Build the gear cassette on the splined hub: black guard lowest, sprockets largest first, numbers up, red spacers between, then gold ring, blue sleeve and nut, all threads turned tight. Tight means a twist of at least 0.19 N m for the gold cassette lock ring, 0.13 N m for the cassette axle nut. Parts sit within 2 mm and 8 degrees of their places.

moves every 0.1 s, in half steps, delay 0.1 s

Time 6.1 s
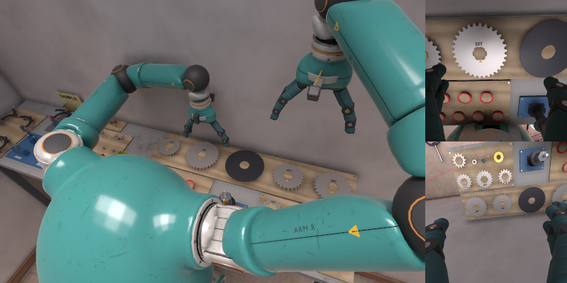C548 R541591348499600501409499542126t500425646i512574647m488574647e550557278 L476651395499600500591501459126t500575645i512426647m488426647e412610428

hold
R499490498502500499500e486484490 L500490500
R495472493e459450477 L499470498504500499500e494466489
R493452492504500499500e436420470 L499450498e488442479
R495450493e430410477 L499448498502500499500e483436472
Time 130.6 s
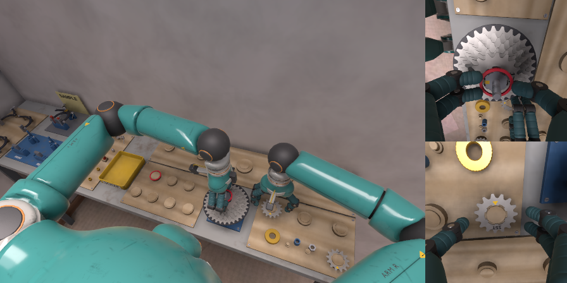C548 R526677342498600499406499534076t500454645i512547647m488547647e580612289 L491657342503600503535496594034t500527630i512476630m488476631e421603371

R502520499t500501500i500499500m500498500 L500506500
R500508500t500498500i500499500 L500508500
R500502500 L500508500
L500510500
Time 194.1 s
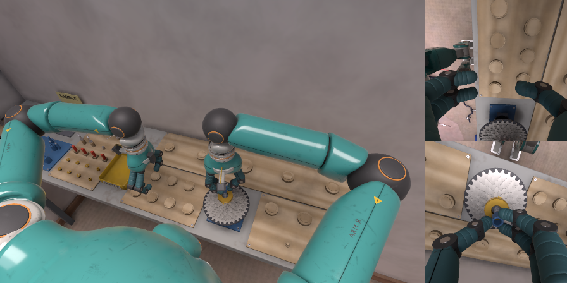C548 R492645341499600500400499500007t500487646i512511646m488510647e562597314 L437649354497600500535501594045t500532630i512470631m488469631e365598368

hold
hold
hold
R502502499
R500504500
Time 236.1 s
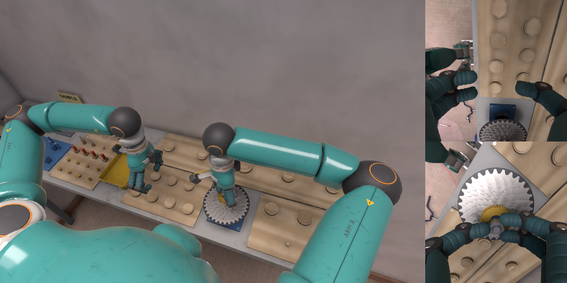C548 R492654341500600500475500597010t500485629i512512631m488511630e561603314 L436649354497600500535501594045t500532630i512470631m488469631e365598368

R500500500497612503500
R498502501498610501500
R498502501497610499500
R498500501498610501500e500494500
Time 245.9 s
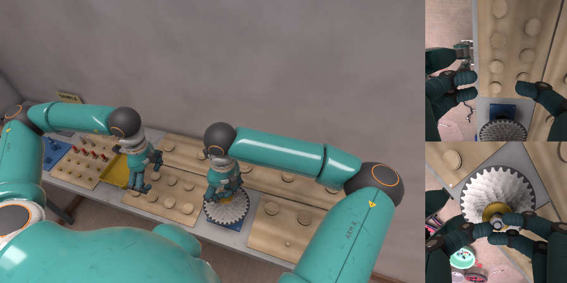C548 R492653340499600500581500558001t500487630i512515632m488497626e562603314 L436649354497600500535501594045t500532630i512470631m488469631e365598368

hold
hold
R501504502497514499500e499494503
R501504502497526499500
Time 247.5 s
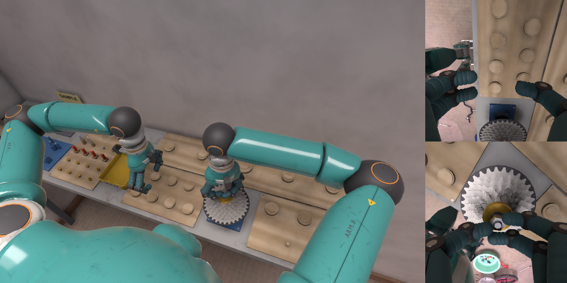C548 R491653340500600500594500533001t500487630i512515632m488497626e562602314 L436649354497600500535501594045t500532630i512470631m488469631e365598368

Rt500498500i500502500m500502500
Rt500497500i500504500m500503500
Rt500496500i500505500m500504500
Rt500490499i500509499m500518502
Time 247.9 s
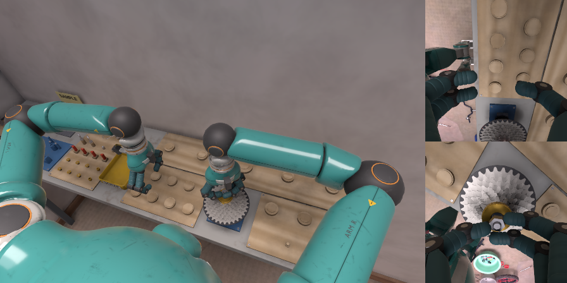C548 R492654340500600500595500532006t500485630i512518632m488499626e562603314 L436649354497600500535501594045t500532630i512470631m488469631e365598368

Rt500482499i500515500m500529503
Rt500481505i500521512m500535509
Rt500485508i500513509m500525508
Ri500506504m500513507
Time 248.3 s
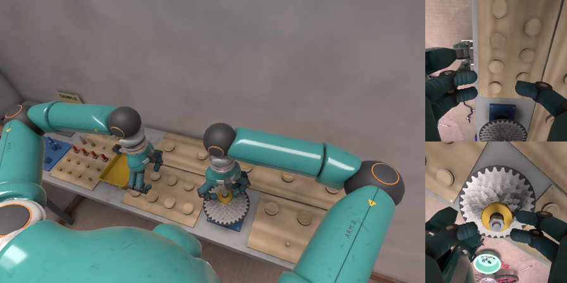C548 R492654340500600500595500532050t500466632i512536639m488530633e562603314 L436649354497600500535501594045t500532630i512470631m488469631e365598368

Rt500497503i500500498m500505504
hold
Ri500500499
R500498500
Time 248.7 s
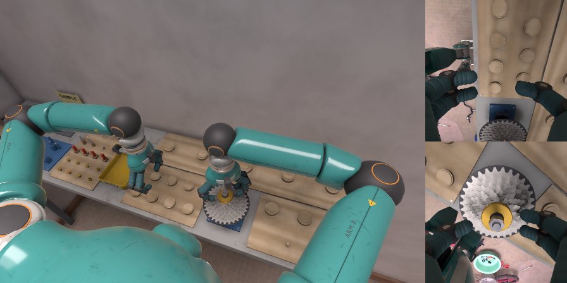C548 R492654340500600500595500532060t500461637i512538639m488538638e562603314 L436649354497600500535501594045t500532630i512470631m488469631e365598368

R500480500
R500458500
R508434493
R520418484500498500500e515440484
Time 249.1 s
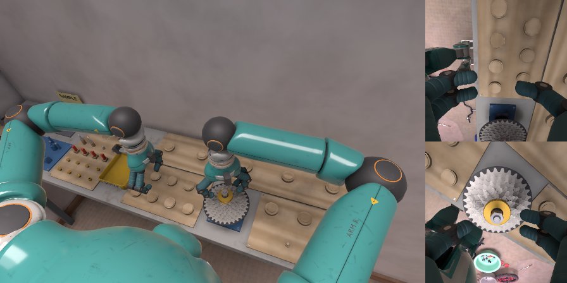C548 R492647340500600500595500532060t500461637i512538639m488538638e562600314 L436649354497600500535501594045t500532630i512470631m488469631e365598368

R546432468500470500500e538436458
R572460452499436498500e560464431
R584480444502418499500
R584490444502414499500
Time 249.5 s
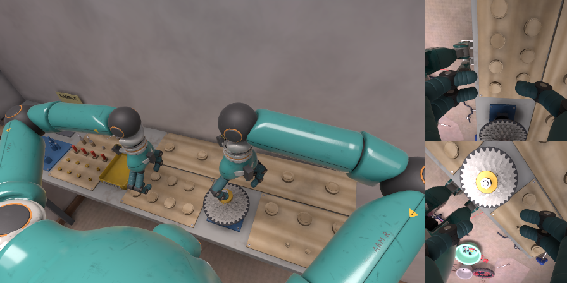C548 R504635332500600501580500560060t500461637i512538639m488538638e570589305 L436649354497600500535501594045t500532630i512470631m488469631e365598368

R568498454499414498500
R548496469501416497500
R524498485499442498500
R507500495499476498500
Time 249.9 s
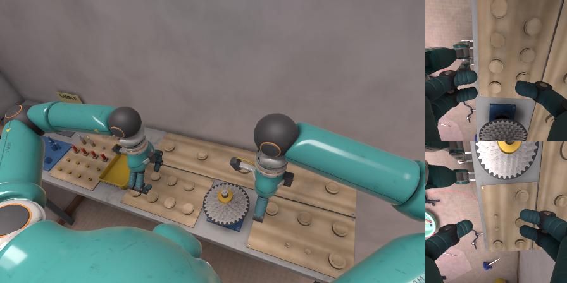C548 R517634323499600501531500595060t500461637i512538639m488538638e581591288 L436649354497600500535501594045t500532630i512470631m488469631e365598368

R500500500
hold
hold
hold
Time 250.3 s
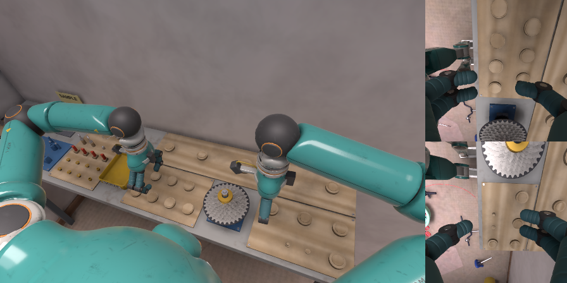C548 R517634322500600500525500597060t500461637i512538639m488538638e581591287 L436649354497600500535501594045t500532630i512470631m488469631e365598368

hold
hold
hold
hold
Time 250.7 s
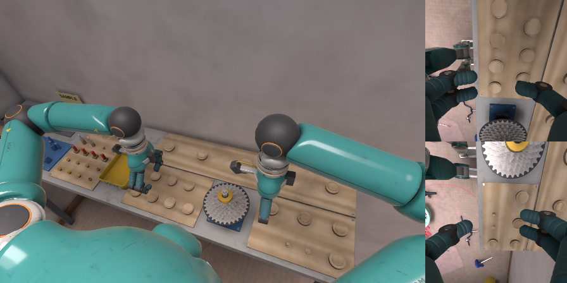C548 R517634323500600500526500597060t500461637i512538639m488538638e581591287 L436649354497600500535501594045t500532630i512470631m488469631e365598368

hold
hold
hold
hold
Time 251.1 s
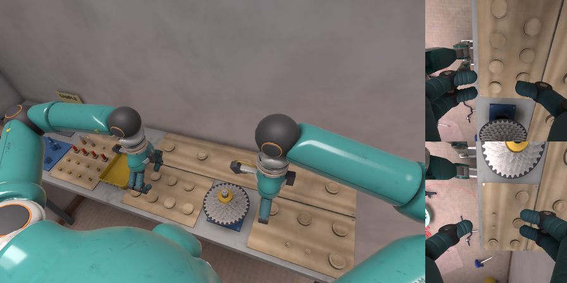C548 R517634323500600500526500597060t500461637i512538639m488538638e581591287 L436649354497600500535501594045t500532630i512470631m488469631e365598368

done
